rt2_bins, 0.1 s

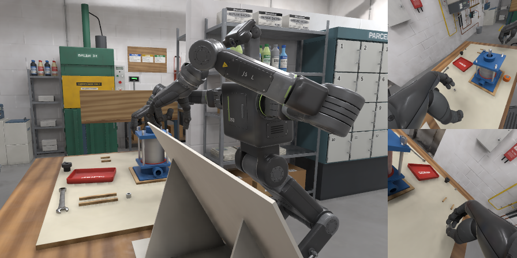R 434 -284 116, 7 1 -100, 98 16 7, 4, tips 15 36 124, 24 55 126, 6 54 125, -10 42 56, -22 41 51. L 437 250 234, -17 -29 -94, -87 50 0, 62, tips 15 -8 124, 23 -86 126, 7 -85 125, -10 -40 66, -22 -39 59. Base. Camera 647 971 343, -35 -92 -16, -93 36 1

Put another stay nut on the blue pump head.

0 125 144 139 128 128 128 255 128 128 128 128 128 128 128 128 128 128 128 128 128 128 128 128 128 128 128 128 128 90 128 128 128 128 128 128 128 128 128 128 128 128 128 128 128 128 128 128
